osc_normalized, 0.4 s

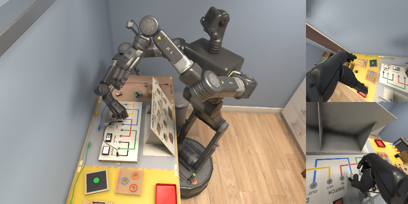R 414 -273 96, -15 -2 -99, -17 98 1, 9, tips 18 30 107, 18 65 108, 6 43 75, -10 40 66, -21 39 60. L 502 -60 577, 0 0 -100, -100 0 0, 96, tips 15 12 123, 21 -106 124, 4 -106 125, -13 -107 122, -28 -104 102. Base. Camera 881 507 1118, -48 -52 -70, -75 66 4

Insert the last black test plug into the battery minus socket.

[0.018, -0.037, -0.053, 0.000, 0.000, 0.000, 0.82, 0.000, 0.000, 0.000, 0.000, 0.000, 0.000, 0.000, 0.000, 0.000, 0.000, 0.000, 0.000, 0.000, 0.000, 0.000, 0.000, 0.000, 0.000, 0.000, 0.000, 0.000, -1.00, 0.000, 0.000, 0.000, 0.000, 0.000, 0.000, 0.000, 0.000, 0.000, 0.000, 0.000, 0.000, 0.000, 0.000, 0.000, 0.000, 0.000, 0.000]
